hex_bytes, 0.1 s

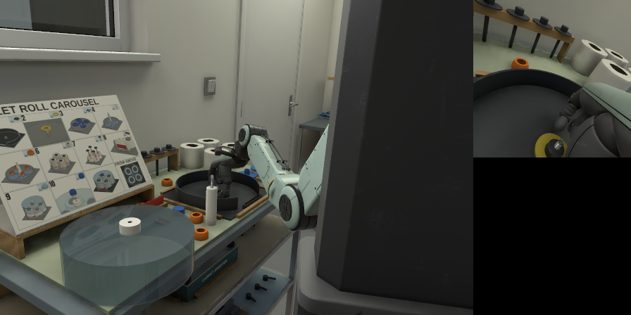R -46 451 1139, -17 98 -5, -41 -3 91, 33, tips 20 21 132, 23 90 131, 8 54 75, -14 51 68. Base. Camera 1342, 1 27 96, 100 -5 0

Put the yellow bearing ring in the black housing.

819800777800800800AB8800800800800800800800800800800800800800800800
